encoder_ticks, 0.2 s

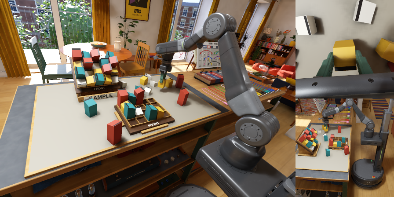R joints -7 50 60 0 70 -28, 687 12 108, 0 0 -100, 58 -82 0, 43. Torso joints 488. Base. Camera -74 625 515, 71 -48 -51, -48 -87 14
1968,2619,2728,2048,2842,1727,43,488,0,0,2048

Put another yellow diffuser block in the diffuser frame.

1935,2562,2762,2047,2864,1799,33,488,0,0,2048
